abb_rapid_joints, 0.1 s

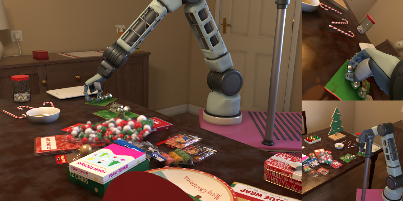R joints -31 24 0 111 -58 25 87, 839 211 19, 0 1 -100, 99 -11 0, 22, tips 12 19 105, 20 55 105, 5 53 105, -8 36 47, -18 35 43. Camera 441 1573 387, 10 -96 -26, -99 -11 1
MoveAbsJ [-30.7,23.6,-0.2,111.4,-58.2,24.7,86.6], vmax, fine, tool0;
g_MoveTo 22.0;
Set_thumb [12.2,19.3,104.6];
Set_index [20.2,54.6,105.4];
Set_middle [5.2,53.1,105.2];
Set_ring [-8.1,35.8,47.1];
Set_little [-18.2,34.8,42.8];

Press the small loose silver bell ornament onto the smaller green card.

g_MoveTo 27.7;
Set_thumb [12.2,15.9,104.5];
Set_index [20.1,58.1,105.4];
Set_middle [5.2,56.6,105.2];
Set_ring [-8.2,35.1,47.6];
Set_little [-17.6,34.0,43.3];
